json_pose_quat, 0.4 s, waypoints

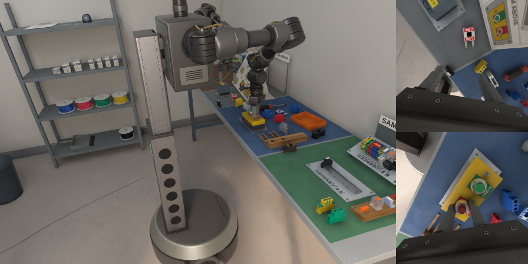R 396 -28 75, -1 0 -100, 66 75 0, 33. L 380 335 155, 0 0 -100, 72 -70 0, 80. Base. Camera -192 -1201 698, 19 86 -48, 96 -26 -8
{"right": {"position": [0.396, -0.028, 0.075], "rotation": [0.003, -0.355, -0.935, -0.001], "gripper": 0.033}, "left": {"position": [0.380, 0.335, 0.155], "rotation": [0.001, 0.922, 0.388, 0.002], "gripper": 0.080}, "base": [0.000, 0.000, 0.000]}

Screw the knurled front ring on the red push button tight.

{"right": {"position": [0.396, -0.028, 0.076], "rotation": [0.002, -0.350, -0.937, 0.000], "gripper": 0.000}, "left": {"position": [0.380, 0.335, 0.156]}}
